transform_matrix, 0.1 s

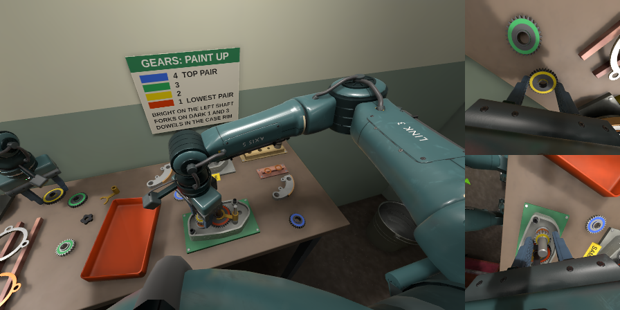R 360 -15 65, 0 0 -100, 87 49 0, 39. L 583 404 15, 11 6 -99, -52 85 0, 53. Base. Camera 109 -22 497, 70 -20 -69, -27 -96 0
right matrix: -0.488 0.873 0.001 0.360 0.873 0.488 0.005 -0.015 0.004 0.003 -1.000 0.065; gripper: 0.039
left matrix: -0.845 -0.525 0.105 0.583 -0.521 0.851 0.062 0.404 -0.122 -0.003 -0.993 0.015; gripper: 0.053
base: 0.000 0.000 0.000

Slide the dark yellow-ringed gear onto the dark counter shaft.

right matrix: -0.489 0.872 0.000 0.360 0.872 0.489 0.006 -0.015 0.005 0.003 -1.000 0.065
left matrix: -0.844 -0.525 0.106 0.583 -0.522 0.851 0.061 0.404 -0.122 -0.003 -0.993 0.016; gripper: 0.042
